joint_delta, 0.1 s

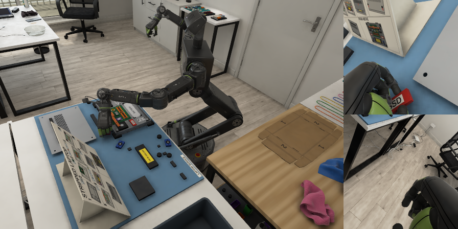R joints 98 105 -69 103 118 -89 -36, 304 -478 206, 0 0 -100, 77 64 0, 17, tips 17 24 107, 17 70 108, 7 43 74, -10 40 66, -21 39 59. L joints 84 46 -87 61 51 -98 106, 575 476 26, 0 0 -100, 2 -100 0, 8, tips 17 -30 106, 18 -63 107, 6 -44 69, -10 -40 61, -21 -39 55. Torso joints 256. Base. Camera 333 1417 954, -10 -76 -64, -99 7 7

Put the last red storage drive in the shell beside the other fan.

R500500500500500500500501t500500501i501499500m500500499r500500499l501500499 L529507511522500466481492t500496499i500504498m500500498r500500498l500500499 B500500500
